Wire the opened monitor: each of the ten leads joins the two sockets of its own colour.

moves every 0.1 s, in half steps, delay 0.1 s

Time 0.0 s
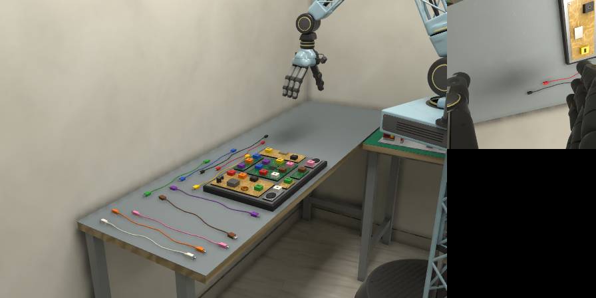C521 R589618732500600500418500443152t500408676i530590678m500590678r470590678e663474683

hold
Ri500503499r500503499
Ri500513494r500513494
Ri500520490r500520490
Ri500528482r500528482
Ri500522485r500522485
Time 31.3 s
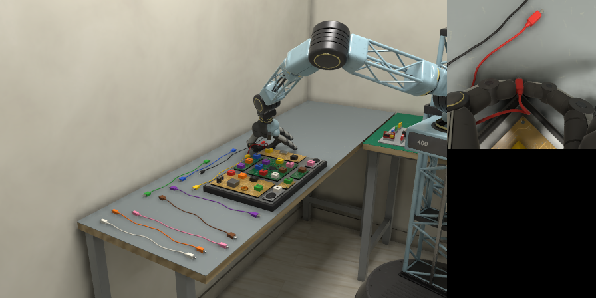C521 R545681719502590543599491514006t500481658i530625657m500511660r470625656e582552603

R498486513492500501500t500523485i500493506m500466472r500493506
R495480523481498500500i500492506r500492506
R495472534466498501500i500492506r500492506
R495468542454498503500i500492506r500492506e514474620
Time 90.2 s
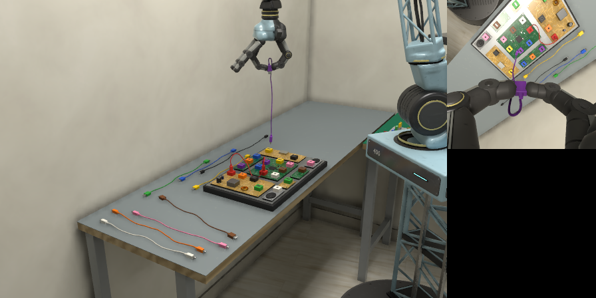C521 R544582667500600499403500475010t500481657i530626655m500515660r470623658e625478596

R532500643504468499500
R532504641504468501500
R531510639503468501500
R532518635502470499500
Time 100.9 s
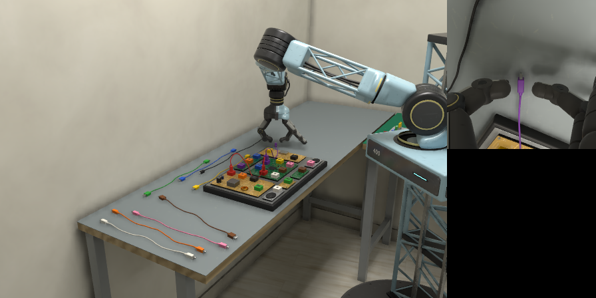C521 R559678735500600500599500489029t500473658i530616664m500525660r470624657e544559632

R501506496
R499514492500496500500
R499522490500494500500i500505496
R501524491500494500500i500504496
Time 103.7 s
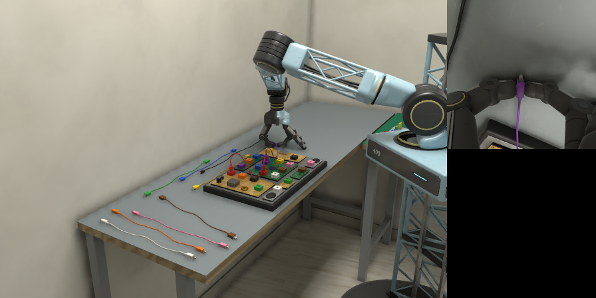C521 R559683733500600500600500493006t500482657i530620661m500512659r470620661e543561631

Ri500492506r500492506
Ri500504497r500504497
hold
hold
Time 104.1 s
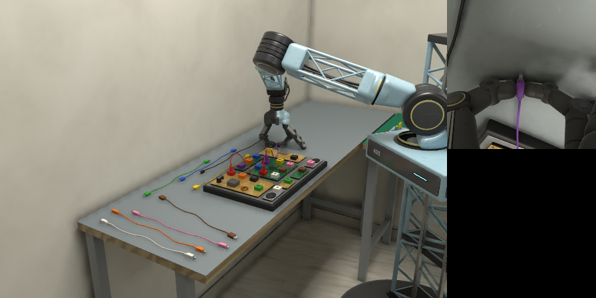C521 R559684733501600500600499493006t500483657i530620661m500512659r470620661e543562631

Ri500504497r500503497
hold
Rr500502498
Ri500502499
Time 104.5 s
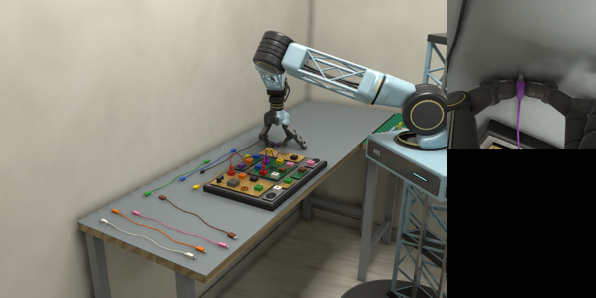C521 R559684733500600500600500493005t500483657i530622659m500512659r470623658e543561631

hold
hold
hold
R500494500i500502498r500501499
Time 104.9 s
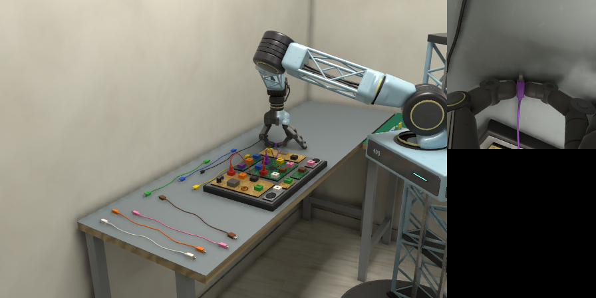C521 R559684733500600500600500493005t500483657i530624657m500512659r470624658e543561631

R497484499
R490466491500494500500
R478452480500488500500
R462448462500480500500
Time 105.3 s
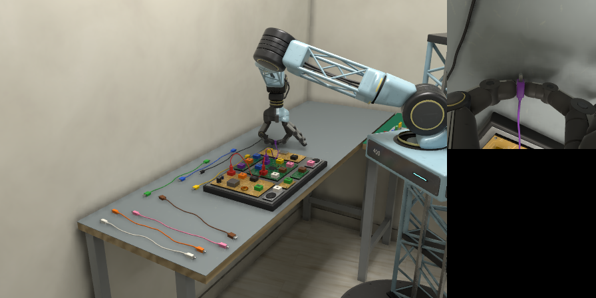C521 R557679732500600500600500496006t500483657i530626656m500512659r470624657e544559630

R449454450500476500500e492466439
R448474446500474500500
R457494454500478500500
R473506471500486500500
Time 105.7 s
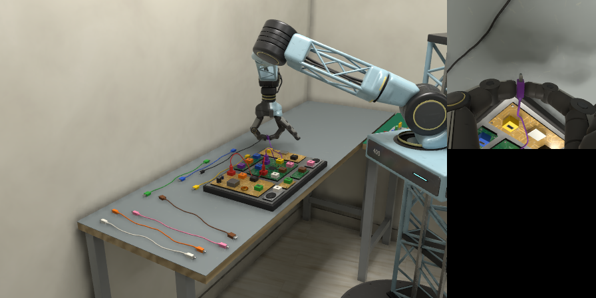C521 R547671722500600500599500513006t500483657i530626656m500512659r470625657e543552619

R489510487
R496508495
R499504498
hold
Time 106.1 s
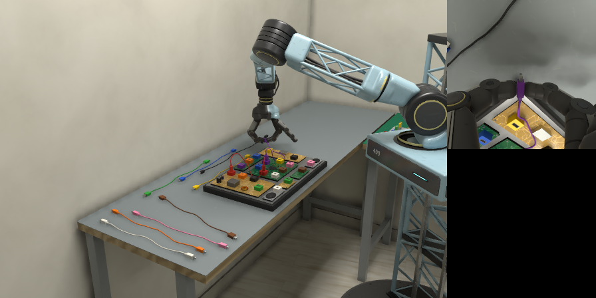C521 R545673719500600501599500517006t500483657i530626656m500512659r470625657e542551615

hold
R500504500
R499508498
R499512498502500499500
R499516498506500498500
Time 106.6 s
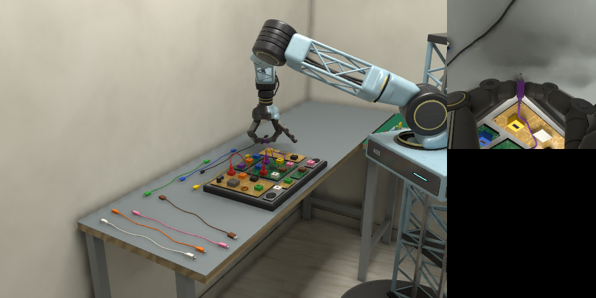C521 R545674719500600500599500517006t500483657i530626656m500512659r470625657e542551616

R499520496516500499500
R499522496527500499500e480516441
R499518496540500499500
R499516496548502498500
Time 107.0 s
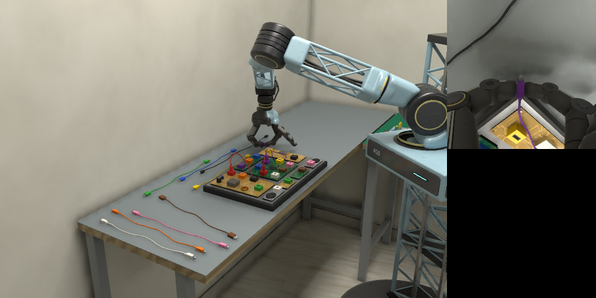C521 R545678719500599511599498517006t500483657i530626656m500512659r470625657e540554609

R499512496548504498500
R501510497544504498500e483526413
R502508499534502499500e487526437
R501504497523502499500e492520458
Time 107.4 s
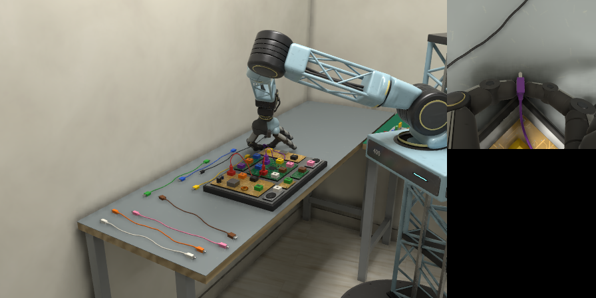C521 R545681719502590544599492513005t500483657i530626656m500512659r470625657e535559589

hold
hold
hold
Rt500500501i500499501m500500501
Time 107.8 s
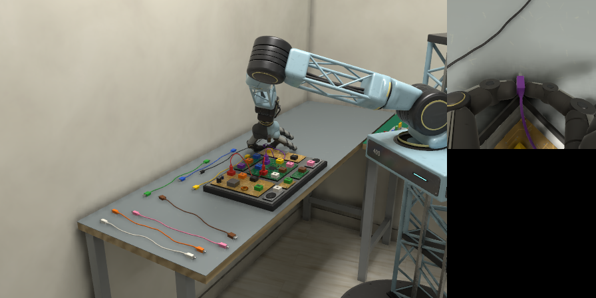C521 R545681719502586550599491512005t500483657i530626656m500512659r470625657e535560586

R501500502t500508496i500496504m500487493r500497503
R498496507t500517490i500493506m500475483r500493506
R496490514494500502500t500523485i500493506m500467473r500493506
R494480525477498501500i500492506m500468474r500492506
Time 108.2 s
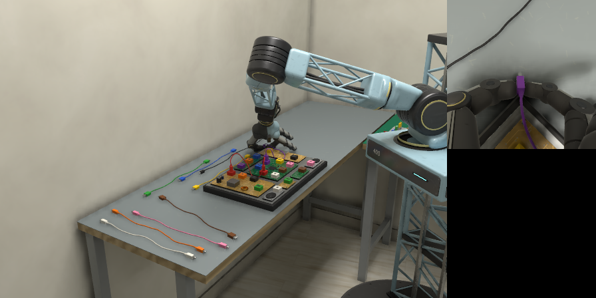C521 R545680720502586550599490512004t500484657i530623659m500511659r470622659e535560587

R495472535460496501500i500492506m500467474r500492506e518472595
R498468537448496503500i500492506r500492506e525476621
R498470532444498502500i500492505r500492505
R499474528452498502500i500492505r500492505
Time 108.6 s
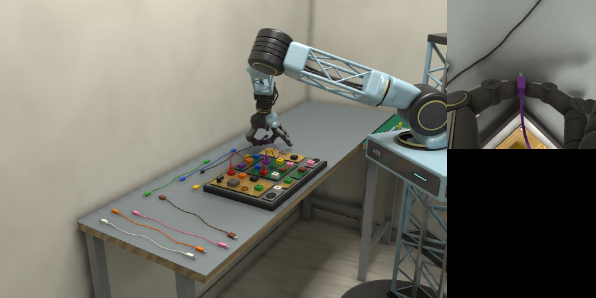C521 R543675726500597523599496516003t500484657i530612667m500511659r470612667e539555610

R499482522465498502500t500522485i500492505r500492505
R499488511477500501500i500492505r500492505
Ri500492505r500493504
Ri500493504
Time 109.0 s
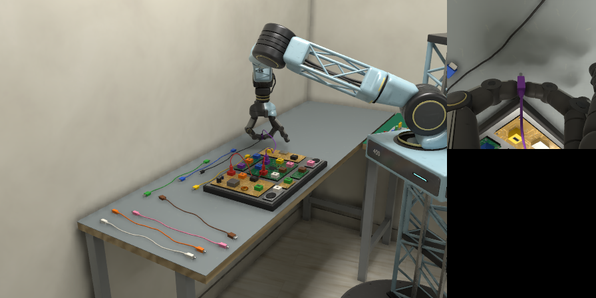C521 R543672729500600502599499517003t500485657i530604672m500511659r470603673e543555622

hold
Ri500504497r500504497
Ri500519488r500518488
Ri500521487r500521486
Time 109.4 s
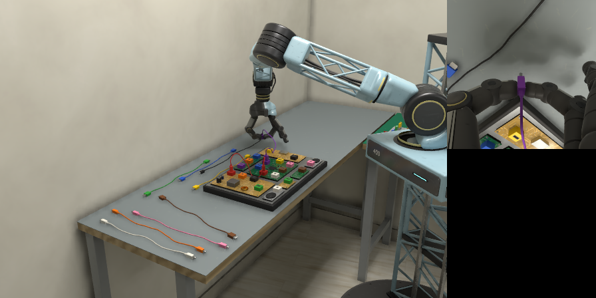C521 R543672729500600501599500517003t500485657i530600674m500511659r470601674e543555623

Ri500520486r500520486
Ri500513489r500513489
hold
Ri500506495
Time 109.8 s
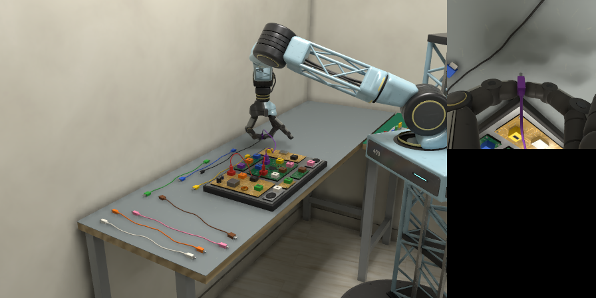C521 R543672729500600501599500517003t500485657i530621660m500511659r470623658e543555623

hold
hold
hold
R496492489498496501500
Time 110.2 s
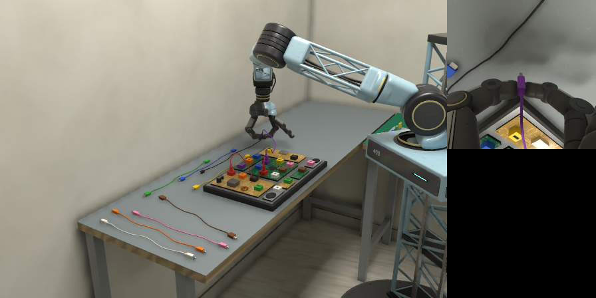C521 R543672729500600501599500517003t500485657i530626656m500511659r470626655e543555623

R491482474496492499500
R481464450493484498500
R473450429492478496500
R467438410489472493500e500458432
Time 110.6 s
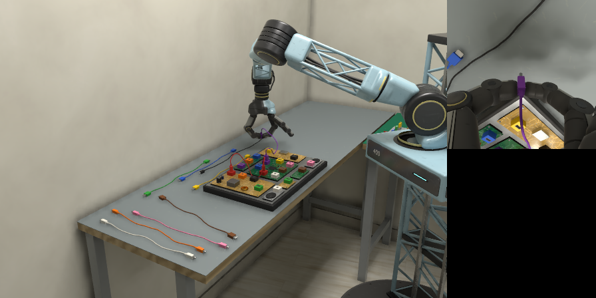C521 R540667721501600497597500525003t500485657i530626655m500511659r470626655e544548616

R460432397485468493500e502458425
R456432390484466491500
R457434388484466491500
R458438385485466488500
